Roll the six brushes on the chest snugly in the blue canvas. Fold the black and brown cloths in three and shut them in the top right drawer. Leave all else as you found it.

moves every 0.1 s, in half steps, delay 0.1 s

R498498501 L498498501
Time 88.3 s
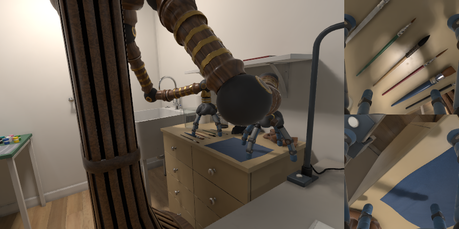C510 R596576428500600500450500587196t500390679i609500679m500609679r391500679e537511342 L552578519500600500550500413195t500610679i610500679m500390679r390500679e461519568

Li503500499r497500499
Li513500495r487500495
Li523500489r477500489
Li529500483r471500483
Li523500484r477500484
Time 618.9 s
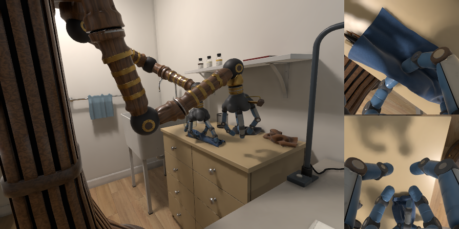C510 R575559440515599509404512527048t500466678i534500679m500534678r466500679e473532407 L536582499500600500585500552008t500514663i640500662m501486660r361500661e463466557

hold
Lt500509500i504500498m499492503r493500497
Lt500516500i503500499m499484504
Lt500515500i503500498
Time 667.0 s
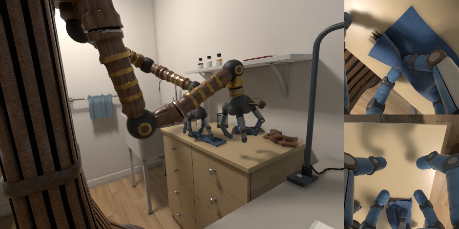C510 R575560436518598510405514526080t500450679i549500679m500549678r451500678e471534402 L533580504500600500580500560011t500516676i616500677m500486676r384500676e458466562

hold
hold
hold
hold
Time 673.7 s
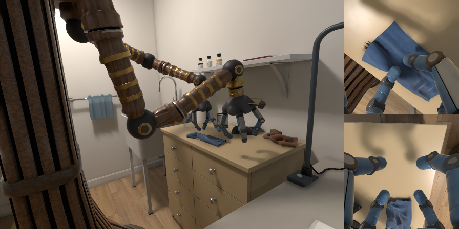C510 R575560436518598510405515526080t500450679i549500679m500549678r451500678e471534401 L544572512499600500583500555016t500518679i645500659m500482678r360500663e462460561

L523520519500502500500r497500497
L516524515r497500497
L510526507501502498500
L505526504
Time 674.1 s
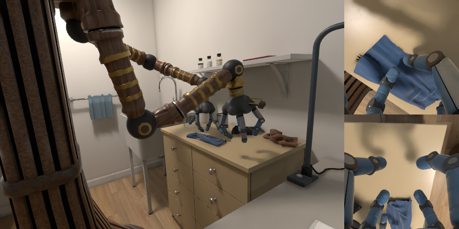C510 R575560436518598510405515526080t500450679i549500679m500549678r451500678e470534402 L548576516499600500584501554016t500518679i645500659m500482678r362500665e463463558

L499524502
L498520499
L498512499
hold
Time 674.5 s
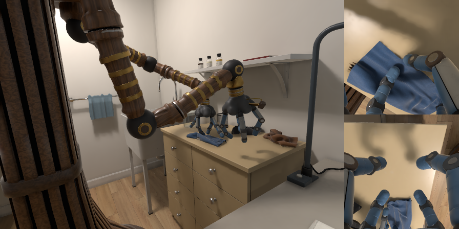C510 R575560436518598510405515526080t500450679i549500679m500549678r451500678e471534401 L549581516500600500584500554016t500517678i645500659m500482678r363500665e464466557

hold
L500500500
L502500501m499500501
L503500503t500501501
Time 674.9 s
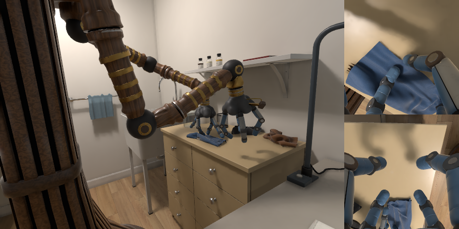C510 R575560436518598510405514526080t500450679i549500679m500549678r451500678e471534402 L549581516500600500584500554015t500517678i645500659m500482678r363500665e464466556

L505500504
L507500504
L507502504
L507502504m500498501
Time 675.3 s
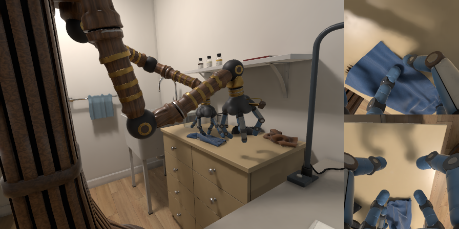C510 R575560436518598510405514526080t500450679i549500679m500549678r451500678e471534402 L551581517500600500584500554014t500517679i645500659m500483679r363500665e464466556

L505500504t500502501
L505502504e511498491
L507502504t500502501
L507502504
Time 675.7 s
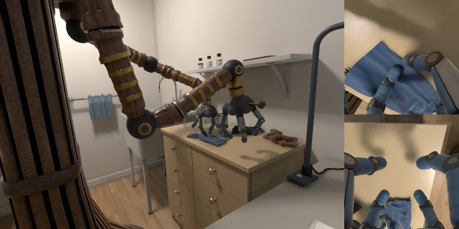C510 R575560436518598510405515526080t500450679i549500679m500549678r451500678e471534402 L552581518500600500584500554014t500517679i645500659m500483679r363500665e466465555

L507502504m500498501
L503502503t500503501
L501502502
Lm500498501
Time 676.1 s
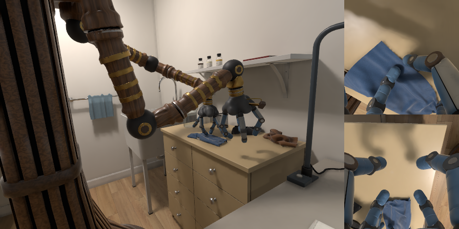C510 R575560436518598510405514526080t500450679i549500679m500549678r451500678e471534402 L554581519500600500584500554015t500518679i645500659m500483679r363500665e466465554

hold
Lm500498501
hold
L498500499t500505501m501494501
L498494499t500512501m501487501
L496486499t500516501m501483501
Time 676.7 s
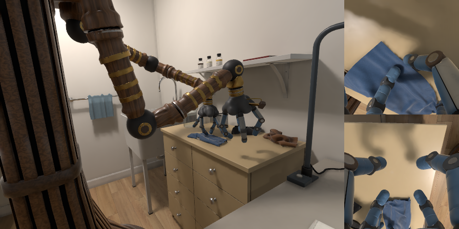C510 R575560436518598510405514526080t500450679i549500679m500549678r451500678e471534402 L554581519500600500584500554025t500523679i645500659m500478679r363500665e466465554

L493476496t500509500m500490500
R496498499 L489470495t500501500m499498500
L486472492t500497499
L481476486t500497499m500503499
